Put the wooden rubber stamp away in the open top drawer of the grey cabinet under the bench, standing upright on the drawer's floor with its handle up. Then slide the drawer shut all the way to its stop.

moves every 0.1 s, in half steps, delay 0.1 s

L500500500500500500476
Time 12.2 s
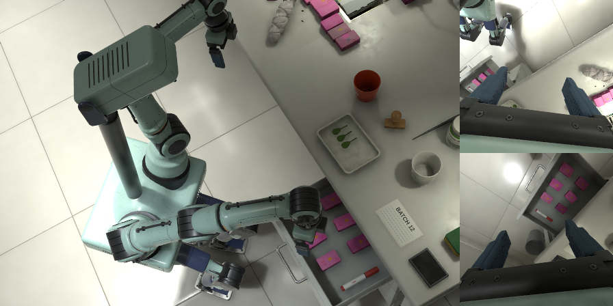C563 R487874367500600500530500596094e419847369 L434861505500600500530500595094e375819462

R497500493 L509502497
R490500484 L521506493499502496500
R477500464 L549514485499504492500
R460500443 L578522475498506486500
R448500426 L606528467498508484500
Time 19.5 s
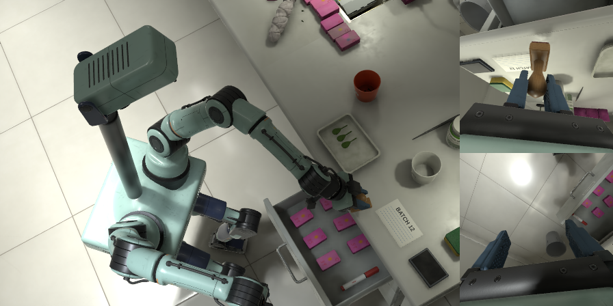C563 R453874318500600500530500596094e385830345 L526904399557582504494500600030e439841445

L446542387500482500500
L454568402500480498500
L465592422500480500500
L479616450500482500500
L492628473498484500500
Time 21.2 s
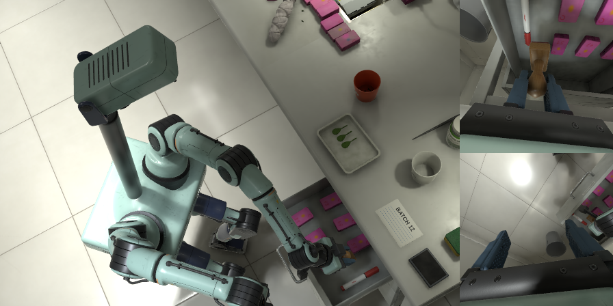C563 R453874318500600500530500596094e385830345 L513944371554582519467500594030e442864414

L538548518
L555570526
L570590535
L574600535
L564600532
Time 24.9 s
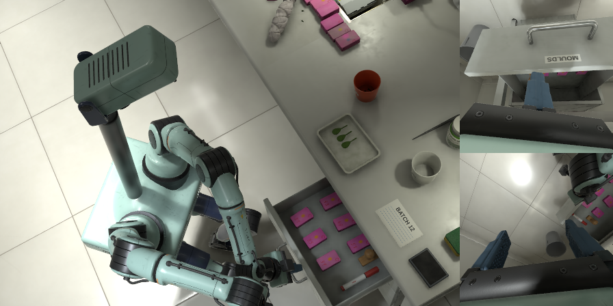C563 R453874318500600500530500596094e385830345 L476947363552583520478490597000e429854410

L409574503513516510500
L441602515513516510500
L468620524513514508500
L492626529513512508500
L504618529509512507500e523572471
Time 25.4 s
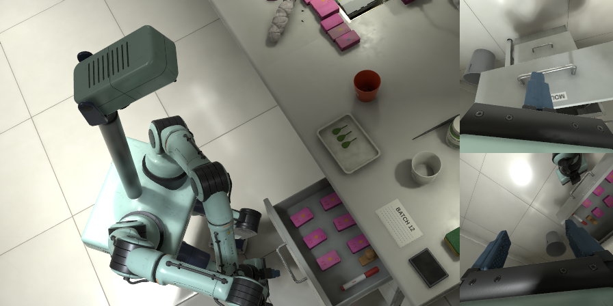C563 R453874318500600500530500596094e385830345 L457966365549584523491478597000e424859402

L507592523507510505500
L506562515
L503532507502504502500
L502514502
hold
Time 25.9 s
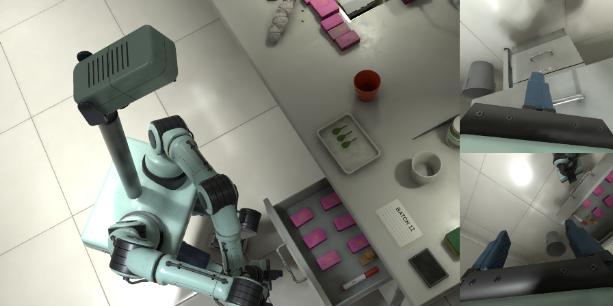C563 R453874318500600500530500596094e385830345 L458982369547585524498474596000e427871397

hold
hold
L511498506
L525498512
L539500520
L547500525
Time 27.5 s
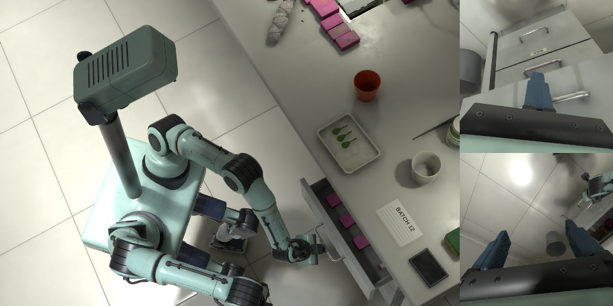C563 R453874318500600500530500596094e385830345 L497983389547585524498474597000e445873413

L594496550
L573496539
L552496530
L541496522
L534498519
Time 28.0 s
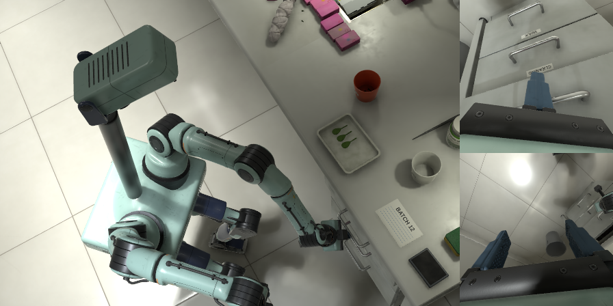C563 R453874318500600500530500596094e385830345 L516983399547585524498474596000e452878421

L528498516
L519498511
hold
hold
hold
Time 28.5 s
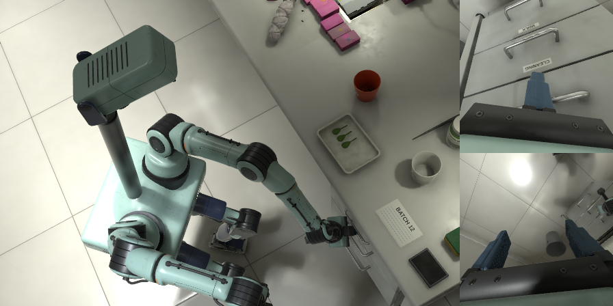C563 R453874317500600500530500596094e385830345 L520983401547585524498474597000e454880423

L500496500
L487496494
L463488480
L435482464500500500540e477466478
L416478453500500500540e469458475
L415478457500500500540
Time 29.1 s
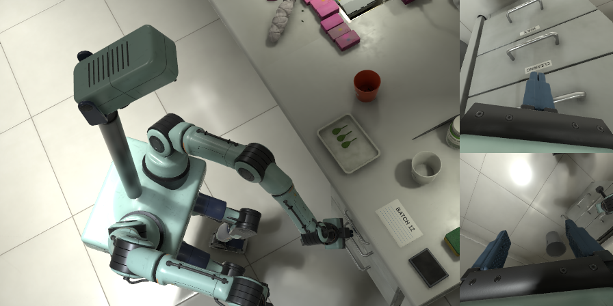C563 R453874318500600500530500596094e385830345 L517982399547585524498474596001e451877421

L430480465500500500540
L453486477500500500538
L473494488
hold
hold
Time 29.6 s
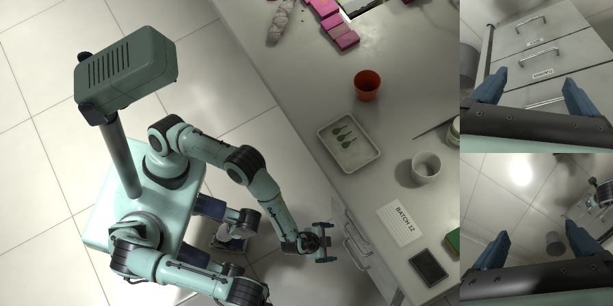C563 R453874318500600500530500596094e385830345 L502978391547585524498474597094e446870417

hold
hold
hold
hold
hold
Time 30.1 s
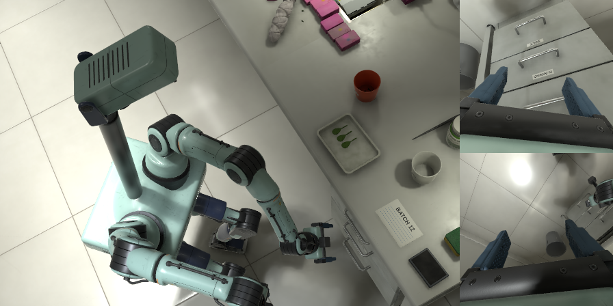C563 R453874318500600500530500596094e385830345 L501978391547585524498474596094e446870417

hold
hold
hold
hold
hold
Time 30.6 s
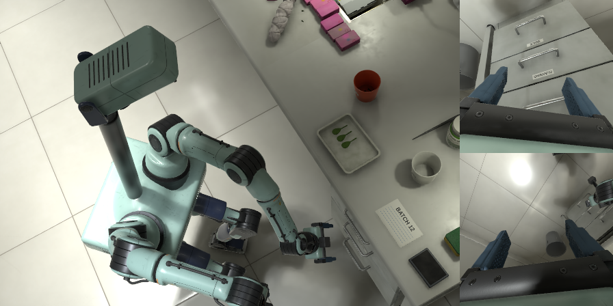C563 R453874318500600500530500596094e385830345 L501978391547585524498474596094e446870417

done
